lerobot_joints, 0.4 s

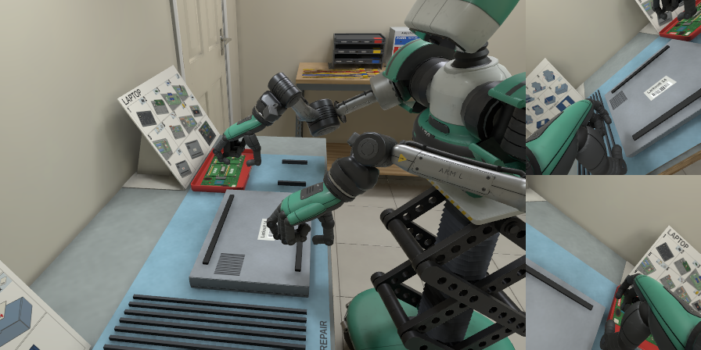R joints 69 21 -48 103 22 -105 62, 585 -68 916, 5 2 -100, 97 -25 4, 24, tips 16 20 106, 16 74 107, 6 43 74, -10 40 66, -21 39 59. L joints 108 81 -93 128 69 -61 38, 490 248 909, 2 2 -100, -97 25 -2, 24, tips 17 -20 107, 16 -74 108, 7 -44 74, -10 -40 66, -21 -39 60. Torso joints 176. Base. Camera 606 769 1330, -9 -88 -47, -99 11 -2
{"right_j1.pos": 68.5, "right_j2.pos": 20.6, "right_j3.pos": -48.1, "right_j4.pos": 103.4, "right_j5.pos": 21.8, "right_j6.pos": -105.2, "right_j7.pos": 61.5, "right_grip.pos": 25, "right_thumb_x.pos": 16.2, "right_thumb_y.pos": 19.6, "right_thumb_z.pos": 106.2, "right_index_x.pos": 16.3, "right_index_y.pos": 74.4, "right_index_z.pos": 107.4, "right_middle_x.pos": 6.4, "right_middle_y.pos": 43.4, "right_middle_z.pos": 74.2, "right_ring_x.pos": -10.0, "right_ring_y.pos": 40.2, "right_ring_z.pos": 65.9, "right_little_x.pos": -21.4, "right_little_y.pos": 38.7, "right_little_z.pos": 59.3, "left_j1.pos": 107.8, "left_j2.pos": 81.3, "left_j3.pos": -92.7, "left_j4.pos": 128.3, "left_j5.pos": 69.3, "left_j6.pos": -60.8, "left_j7.pos": 37.8, "left_grip.pos": 25, "left_thumb_x.pos": 16.6, "left_thumb_y.pos": -19.6, "left_thumb_z.pos": 106.8, "left_index_x.pos": 16.3, "left_index_y.pos": -74.3, "left_index_z.pos": 108.2, "left_middle_x.pos": 6.6, "left_middle_y.pos": -43.6, "left_middle_z.pos": 73.7, "left_ring_x.pos": -9.9, "left_ring_y.pos": -40.5, "left_ring_z.pos": 65.9, "left_little_x.pos": -21.1, "left_little_y.pos": -38.7, "left_little_z.pos": 59.8, "t1.pos": 175.9, "forward.pos": 0.0, "left.pos": 0.0, "turn_left.pos": 0.0}

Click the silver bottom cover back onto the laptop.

{"right_j1.pos": 65.7, "right_j2.pos": 28.1, "right_j3.pos": -42.7, "right_j4.pos": 117.9, "right_j5.pos": 26.8, "right_j6.pos": -113.2, "right_j7.pos": 62.0, "right_grip.pos": 35, "right_thumb_x.pos": 15.2, "right_thumb_y.pos": 12.0, "right_thumb_z.pos": 110.7, "right_index_x.pos": 15.0, "right_index_y.pos": 81.0, "right_index_z.pos": 111.7, "right_middle_x.pos": 6.5, "right_middle_y.pos": 43.4, "right_middle_z.pos": 74.3, "right_ring_x.pos": -10.0, "right_ring_y.pos": 40.2, "right_ring_z.pos": 65.5, "right_little_x.pos": -21.1, "right_little_y.pos": 38.7, "right_little_z.pos": 59.3, "left_j1.pos": 110.3, "left_j2.pos": 87.2, "left_j3.pos": -89.0, "left_j4.pos": 125.9, "left_j5.pos": 78.1, "left_j6.pos": -63.2, "left_j7.pos": 27.3, "left_grip.pos": 35, "left_thumb_x.pos": 15.5, "left_thumb_y.pos": -13.1, "left_thumb_z.pos": 109.8, "left_index_x.pos": 15.2, "left_index_y.pos": -80.9, "left_index_z.pos": 110.5, "left_middle_x.pos": 6.6, "left_middle_y.pos": -43.2, "left_middle_z.pos": 73.4, "left_ring_x.pos": -10.0, "left_ring_y.pos": -40.6, "left_ring_z.pos": 65.5, "left_little_x.pos": -20.7, "left_little_y.pos": -38.6, "left_little_z.pos": 59.8, "t1.pos": 175.9, "forward.pos": 0.0, "left.pos": -0.1, "turn_left.pos": 0.0}
